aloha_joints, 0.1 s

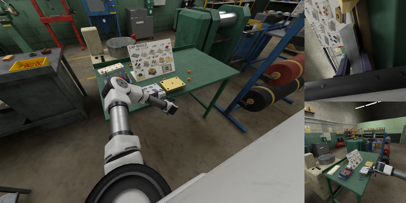R joints 3 97 129 101 -16 -92 -41, 794 -326 44, 98 0 -19, -19 0 -98, 22. Torso joints 674. Base. Head -26 47. Camera 243 -35 605, 62 -30 -73, -43 -90 0
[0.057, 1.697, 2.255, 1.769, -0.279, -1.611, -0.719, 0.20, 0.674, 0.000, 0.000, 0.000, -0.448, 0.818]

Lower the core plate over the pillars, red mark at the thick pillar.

[0.055, 1.706, 2.250, 1.778, -0.275, -1.623, -0.717, 0.00, 0.674, 0.000, 0.000, 0.000, -0.448, 0.818]
